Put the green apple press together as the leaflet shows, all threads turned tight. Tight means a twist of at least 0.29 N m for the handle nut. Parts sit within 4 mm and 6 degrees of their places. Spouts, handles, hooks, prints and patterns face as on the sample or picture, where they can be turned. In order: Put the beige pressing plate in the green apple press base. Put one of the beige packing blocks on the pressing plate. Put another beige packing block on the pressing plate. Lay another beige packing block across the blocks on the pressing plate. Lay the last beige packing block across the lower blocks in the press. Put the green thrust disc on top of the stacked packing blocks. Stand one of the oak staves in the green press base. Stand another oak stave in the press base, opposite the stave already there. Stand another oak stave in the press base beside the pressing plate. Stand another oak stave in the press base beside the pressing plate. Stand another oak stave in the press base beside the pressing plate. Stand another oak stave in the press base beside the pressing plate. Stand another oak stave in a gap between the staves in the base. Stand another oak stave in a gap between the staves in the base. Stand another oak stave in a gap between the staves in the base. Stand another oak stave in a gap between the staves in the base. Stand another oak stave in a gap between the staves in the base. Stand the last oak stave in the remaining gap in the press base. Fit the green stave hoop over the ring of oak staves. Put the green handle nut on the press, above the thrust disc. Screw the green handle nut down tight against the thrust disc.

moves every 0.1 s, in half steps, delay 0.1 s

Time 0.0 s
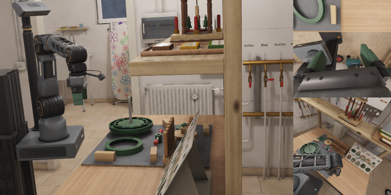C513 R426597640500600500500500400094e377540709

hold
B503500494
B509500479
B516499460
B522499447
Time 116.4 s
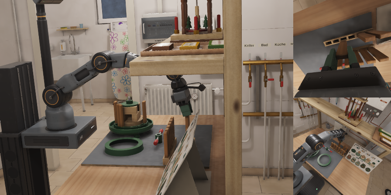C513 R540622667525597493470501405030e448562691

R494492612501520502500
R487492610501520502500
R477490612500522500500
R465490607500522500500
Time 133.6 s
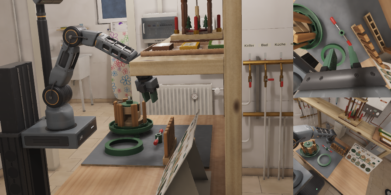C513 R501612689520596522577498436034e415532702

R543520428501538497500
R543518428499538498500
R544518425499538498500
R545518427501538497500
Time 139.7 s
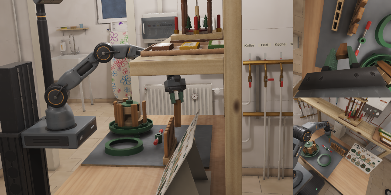C513 R530619708508594467403500477030e445554715

R443492587500540500500
R442492588500540500500
R442492588501540502500
R442492588502540499500
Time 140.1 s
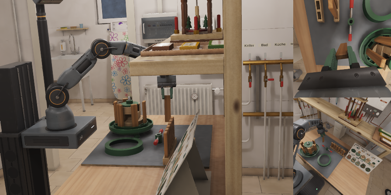C513 R518617727498594465400500505030e440550724

R441492586502540499500
R438494585500540500500
R434498578501540502500
R427502570501538502500
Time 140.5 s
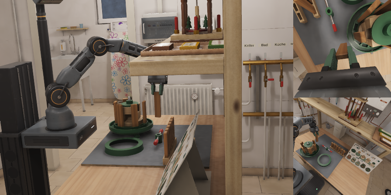C513 R505616745488594468406500534030e436547730

R423504558502538499500
R418508550502538499500
R428510536501532502500
R447508523501524502500
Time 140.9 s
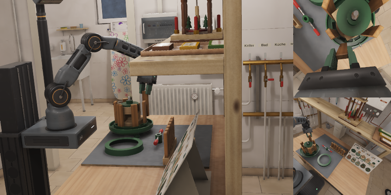C513 R488617757480594473419500559030e429542734

R470504512500514500500
R489502504
hold
hold
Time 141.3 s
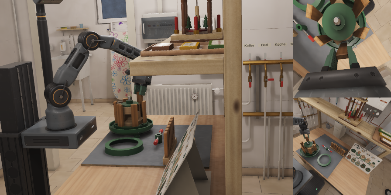C513 R482618759478594475424500565030e425540734

hold
R497506497
R494512494499500498500
R494516496
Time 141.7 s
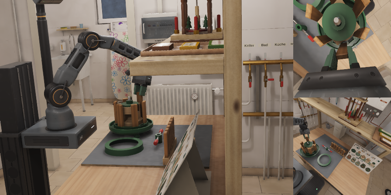C513 R482619759478594475424500565030e425540734

R497518499
R498520501
R500522500
R500520500
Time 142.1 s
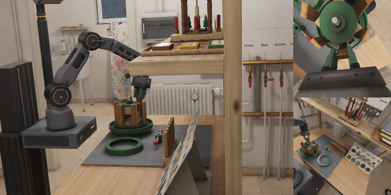C513 R481623759478594474424501565030e426540734

R500520500
R500518500
R500514500
hold
